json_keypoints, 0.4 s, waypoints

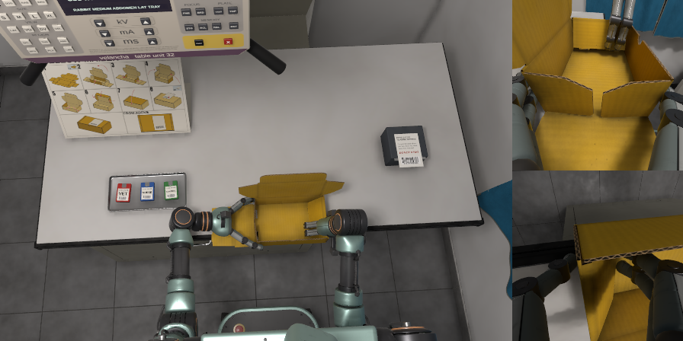R 422 -154 826, 13 21 -97, -3 98 20, 43, tips 0 -31 146, 12 28 146, -12 30 146. L 453 35 838, 1 -96 -27, -100 -1 0, 126, tips 0 79 144, 12 -79 144, -12 -77 146. Base. Camera 128 66 2234, 33 -2 -94, -5 -100 1
{"right": {"points": [406.6, -179.0, 942.1, 423.3, -185.1, 819.3, 421.5, -123.5, 832.2], "thumb": [0.0, -31.1, 145.6], "index": [11.5, 28.4, 146.5], "middle": [-11.5, 29.5, 146.4]}, "left": {"points": [451.9, 150.1, 871.3, 380.3, 33.9, 838.2, 526.4, 35.6, 838.5], "thumb": [0.0, 78.9, 143.7], "index": [11.5, -78.9, 143.8], "middle": [-11.5, -76.7, 145.5]}, "base": [0.0, 0.0, 0.000]}

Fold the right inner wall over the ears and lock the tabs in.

{"right": {"points": [406.3, -182.8, 941.1, 423.0, -186.1, 818.6, 421.3, -128.0, 831.3], "thumb": [0.0, -30.5, 145.6], "index": [11.5, 28.5, 147.5], "middle": [-11.5, 23.9, 146.4]}, "left": {"points": [451.9, 150.3, 871.3, 381.0, 34.1, 838.1, 525.7, 35.8, 838.4], "thumb": [0.0, 75.8, 145.1], "index": [11.5, -76.8, 145.0], "middle": [-11.5, -73.7, 146.7]}, "base": [0.0, -0.2, 0.000]}
